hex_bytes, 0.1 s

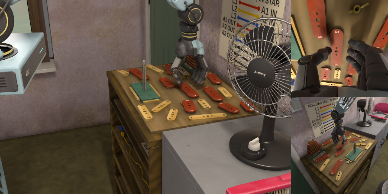R 172 582 1424, 1 100 1, 96 -1 29, 48, tips 0 -37 176, 30 34 179, 0 35 178, -30 35 178. Camera 642, -1 42 91, 100 1 0

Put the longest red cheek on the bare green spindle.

809803801800800800ADF800800800800800800800800800800800800
